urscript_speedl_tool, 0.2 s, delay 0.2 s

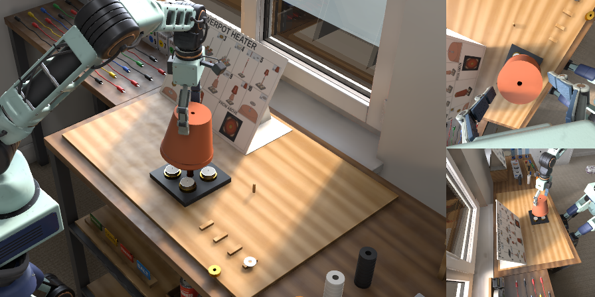R -80 988 1379, -1 100 1, -18 1 -98, 128. Base. Camera 1217, 0 62 78, 100 0 0

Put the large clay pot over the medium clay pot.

speedl(in_tool([0.007, -0.001, -0.002, 0.01, -0.07, 0.00]), a=5)
rq_move(19)
set_base([0.000, 0.000, 0.00])
